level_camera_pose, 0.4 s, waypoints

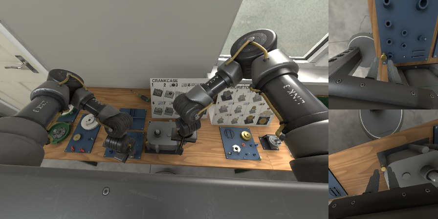R 88 610 206, 0 100 0, -99 0 11, 21. L -185 680 163, 0 100 0, 37 0 93, 22. Base. Head 3 56. Camera 749, 0 83 56, 100 0 0
R522653302500600500401500511021 L454670291500600500537500593022 B500500500 E500500

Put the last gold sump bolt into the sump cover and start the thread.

L454674291500600500535500594022
